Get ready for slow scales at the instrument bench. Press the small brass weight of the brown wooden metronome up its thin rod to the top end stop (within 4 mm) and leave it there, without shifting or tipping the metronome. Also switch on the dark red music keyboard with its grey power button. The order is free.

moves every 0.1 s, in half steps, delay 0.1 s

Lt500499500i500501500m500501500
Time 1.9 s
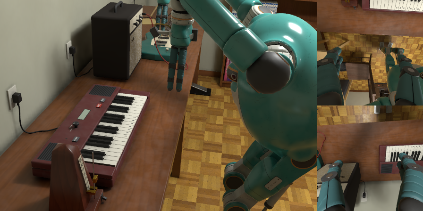C529 R507614648500600500483500402126t500425646i512574647m488574647e567569692 L514605487501600499518500598126t500575645i512426647m488426647e560581439

L495510494501500504500t500491500i500509500m500509500
L486526483502500514500t500488500i500512500m500512500
L475544474504500523500t500489500i500511500m500511500e506578476
L466556466505498530500t500492500i500511500m500511500e518592474
L463562463506498535500t500494500i500511500m500511500e536594475
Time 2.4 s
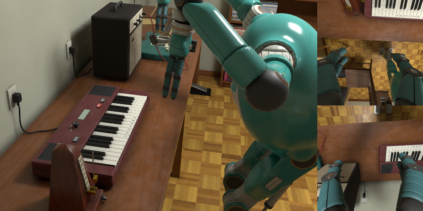C529 R507614648500600500483500402126t500425646i512574647m488574647e567569692 L510612483488599502518501598106t500562646i512439647m488439647e560591436

L463564463507500536500t500494500i500511500m500511500e552588477
L463566463506498535500t500494500i500511500m500511500e561580482
L462568461506498535500t500493500i500511500m500511500e566580488
L460564463504500536500t500492500i500511500m500511500
L460566463504498536500t500492500i500511500m500511500
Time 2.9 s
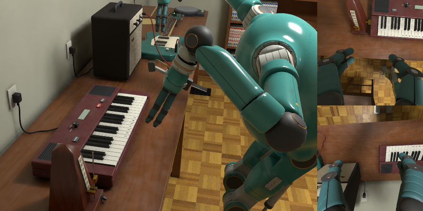C529 R507614648500600500483500402126t500425646i512574647m488574647e567569692 L499630473457590507517500599079t500553646i512456647m488456647e574614431

L460566466506498535500t500491500i500512500m500512500
L460566466506498535500t500491500i500512500m500512500
L459566467506500535500t500491500i500512500m500512500
L458568470507500536500t500489500i500506500m500506500
L455568472507498536500t500488500i500506500m500506500
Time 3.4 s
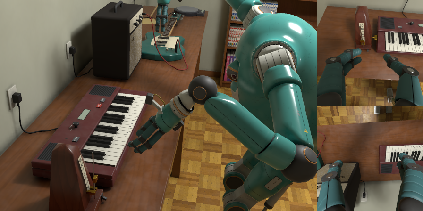C529 R507614648500600500483500402126t500425646i512574647m488574647e567569692 L488648464431571511516500599049t500539646i512473647m488473647e589640436

L454568474506498535500t500487500
L456562479504498533500t500496499i500505499m500505499
L461554486505498527500t500490496i500509497m500509497
L468540493503498519500t500497500i500499500m500499500
L476526497i500497501m500497501
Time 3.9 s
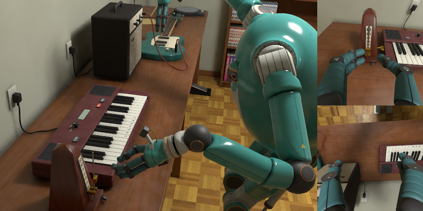C529 R507614648500600500483500402126t500425646i512574647m488574647e567569692 L476664458413548513515500599025t500524644i512481645m488481645e597659449

L484516500
L492508499
L497504500
hold
hold
L497502500
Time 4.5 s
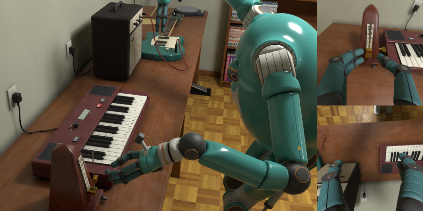C529 R507614648500600500483500402126t500425646i512574647m488574647e567569692 L473667458413547513515500599030t500524646i512477647m488477647e595662451

L484514500
L467528502
L457534502
L454534502
L463526503
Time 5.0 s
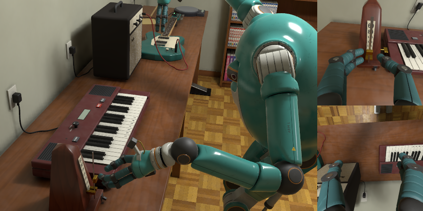C529 R507614648500600500483500402126t500425646i512574647m488574647e567569692 L467672458413547513515500599030t500524646i512477647m488477647e590664452

L474516504
L488508502
hold
hold
Lt500495500i500505500m500505500
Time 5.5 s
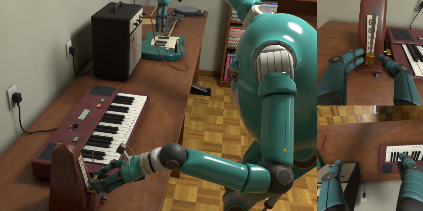C529 R507614648500600500483500402126t500425646i512574647m488574647e567569692 L461676459413547513515500599030t500524646i512477647m488477647e585665454

Lt500494500
Lt500494500i500506500m500506500
Lt500494500i500506500m500506500
Lt500494500i500506500m500506500
Lt500498499i500501499m500501499
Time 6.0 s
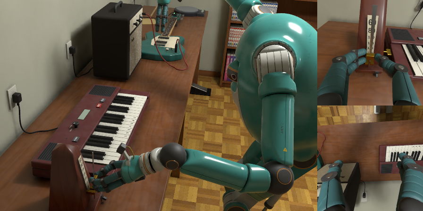C529 R507614648500600500483500402126t500425646i512574647m488574647e567569692 L461676459413547513515500599017t500517647i512484647m488484647e585665454

Lt500495497i500503498m500503498
hold
Lt500494498i500504499m500504499
Lt500495499
hold
L500500500
hold
L500498500
L500492500
L500484500
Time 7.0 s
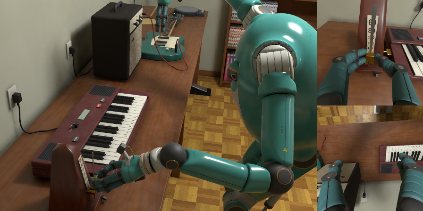C529 R507614648500600500483500402126t500425646i512574647m488574647e567569692 L461676459413547513515500599016t500517646i512484647m488484647e585665454

L500478500e495498497
L500474500e493496495
L500470500e494492492
L500470500e494490492
L500472500e494490492
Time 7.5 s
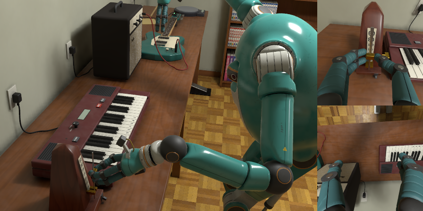C529 R507614648500600500483500402126t500425646i512574647m488574647e567569692 L461670459413547513515500599016t500517646i512484647m488484647e584664452

L500472500e494490492
L500470500e492490491
L500472500e492490491
L500476500e494492492
L501480502e495492494
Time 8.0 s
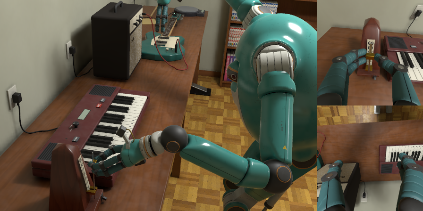C529 R507614648500600500483500402126t500425646i512574647m488574647e567569692 L461662459413547513514500599016t500517646i512484647m488484647e582661450

L501486502e496494495
L500490500e497496497
Le499498498
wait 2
Lt500496499i500503499m500503499
Lt500499500i500501500m500501500
Lt500501500i500499500m500499500
Lt500502500i500498500m500498500
Lt500503500i500496500m500496500
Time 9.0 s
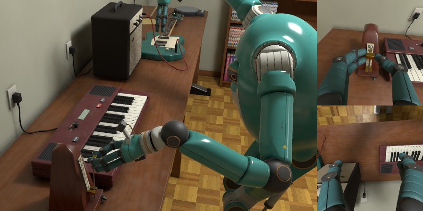C529 R507614648500600500483500402126t500425646i512574647m488574647e567569692 L461659459413547513515500599018t500518646i512483647m488483647e581660449

Lt500504500i500495500m500495500
Li500497500m500497500
Lt500502499
hold
hold
L504498499t500503500i500497500m500497500
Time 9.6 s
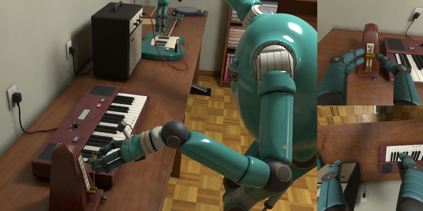C529 R507614648500600500483500402126t500425646i512574647m488574647e567569692 L461659459413547513515500599027t500522646i512479647m488479647e581660449

L519490497
L536480496
L545472504500502494500
L541468520498502488500
L514472556496502483500e471478485
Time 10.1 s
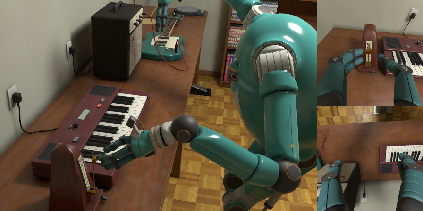C529 R507614648500600500483500402126t500425646i512574647m488574647e567569692 L468655459413548513515500599032t500525646i512476647m488476647e586658447

L484482587497502479500t500499500i500501500m500501500e428478493
L461494599497502479500e401474498
L449502598497502479500e389470505
L444510592497500479500e385472519
L442512589496500480500e385474532
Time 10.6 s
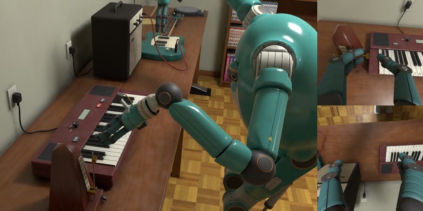C529 R507614648500600500483500402126t500425646i512574647m488574647e567569692 L463652480424563513516500599031t500524646i512477647m488476647e567651446

L439520589496502477500e387480546
L438522587496502477500e393484559
L436526586497502479500e401488571
L437532583497502479500e411492578
L438542582497502479500e420494581
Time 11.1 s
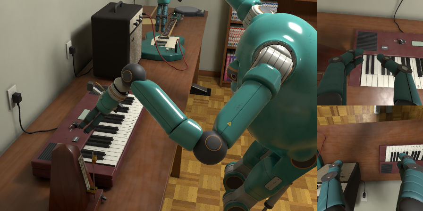C529 R507614648500600500483500402126t500425646i512574647m488574647e567568692 L445659506440579510517500599030t500524646i512477647m488477647e538646460

L441548576497502481500e432494581
L454552560498502488500e455502567
L467550541498502494500
L483544523500500497500
L492530509
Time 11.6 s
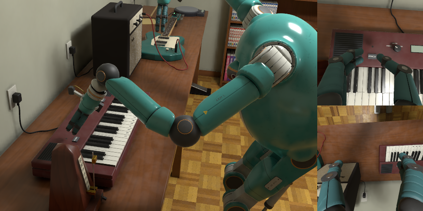C529 R507614648500600500483500402126t500425646i512574647m488574647e567569692 L433673522451587509518501598030t500524646i512477647m488477647e522645479

L498518501501500502500
L500510500
hold
hold
L500500500
hold
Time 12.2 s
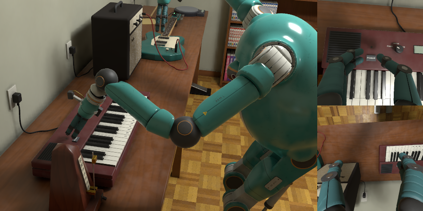C529 R507614648500600500483500402126t500425646i512574647m488574647e567569692 L433676522451587509518500598030t500524646i512477647m488477647e522647480

Lt500496500i500505500m500505500
L498502504t500495500i500506500m500506500
L497504505t500495500i500506500m500506500
L495506507t500495500i500506500m500506500
L496506508t500495500i500506500m500506500
L496506508t500495500i500506499m500507499
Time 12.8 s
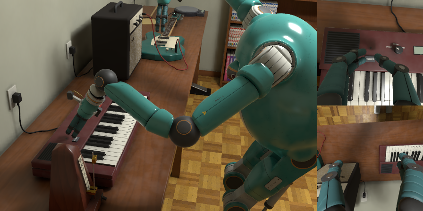C529 R507614648500600500483500402126t500425646i512574647m488574647e567569692 L432677524451587509518500598016t500518646i512484647m488484647e522647481

L497506505t500495500i500506499m500507499
L497508503t500495500i500506500m500506500
L498510501t500495500i500505500m500505500
L500510500t500495500i500505500m500505500
L500510500t500495500i500504500
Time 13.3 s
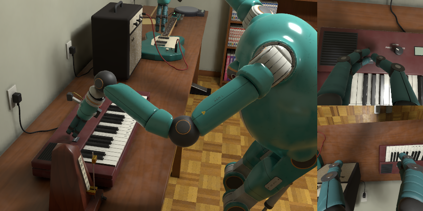C529 R507614648500600500483500402126t500425646i512574647m488574647e567569692 L431679525451587509518500598000t500510646i512493647m488493647e522647482

L500510500t500497499i500502499m500503499
L500512500t500494497i500505498m500505498
L500512500t500491496i500508497m500508497
L501512502t500490496i500508497m500508497
L501512502t500497499i500503499m500503499
